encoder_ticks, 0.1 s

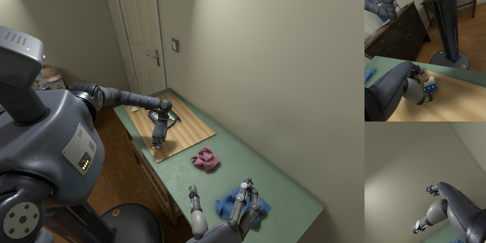R joints 17 28 14 126 -97 49 -136, 498 -192 1255, 23 97 -4, 89 -19 41, 96, tips 15 -12 123, 21 106 124, 4 106 125, -13 107 122, -28 104 102. L joints -11 59 -4 108 93 -92 -84, 286 339 839, -15 4 -99, 25 97 0, 32, tips 15 -14 124, 15 -79 126, 6 -43 75, -10 -40 66, -21 -39 59. Torso joints 735. Camera 425 -370 1594, 2 76 -65, 100 -5 -3
2242,2369,2205,3479,940,2608,506,96,15,-12,123,21,106,124,4,106,125,-13,107,122,-28,104,102,1926,2722,1999,3281,3112,1006,1089,32,15,-14,124,15,-79,126,6,-43,75,-10,-40,66,-21,-39,59,735

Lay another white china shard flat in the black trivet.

2242,2369,2206,3479,941,2607,506,96,15,-12,123,21,106,124,4,106,125,-13,107,122,-28,104,102,1932,2715,1988,3287,3108,1006,1086,32,15,-15,124,15,-79,126,6,-43,75,-11,-40,66,-21,-39,59,735
